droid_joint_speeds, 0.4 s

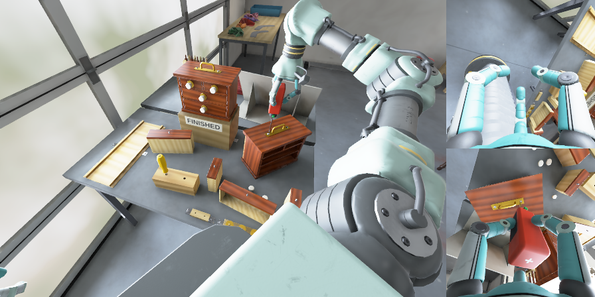R joints 107 83 -92 88 141 -131 19, 392 -573 1157, 2 3 -100, 82 57 3, 35, tips 0 -18 145, 25 15 146, -28 12 145. L joints 60 66 -60 136 105 -104 -88, 405 268 1050, 28 -14 -95, 95 -8 29, 43, tips 0 30 147, 26 -15 147, -26 -15 147. Torso joints 476. Base. Head -40 47. Camera 86 -53 1511, 52 -44 -73, -64 -77 0

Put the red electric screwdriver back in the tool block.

[0.03, -0.01, 0.00, -0.02, 0.05, -0.07, 0.04, 0.86, 0.000, 0.000, 0.000, 0.000, 0.000, 0.000, 0.002, 0.003, -0.002, 0.00, 0.00, 0.00, 0.00, 0.00, 0.00, 0.00, 0.70, 0.000, 0.000, 0.000, 0.000, 0.000, 0.000, 0.000, 0.000, 0.000, 0.000, 0.000, 0.000, 0.000, 0.00, 0.00]
